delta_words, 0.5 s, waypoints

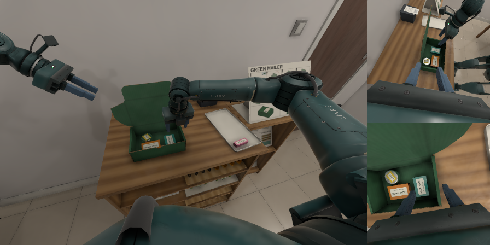R -30 390 405, -9 96 25, 95 1 32, 68. L -312 219 394, 69 70 19, 27 0 -96, 39. Base. Head -15 42. Camera 499, 0 67 74, 100 0 0

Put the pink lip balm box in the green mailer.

R right 144 down 7 near 15 ccw 3 tipright 1 open 4 L right 0 tipaway 0 B500500500
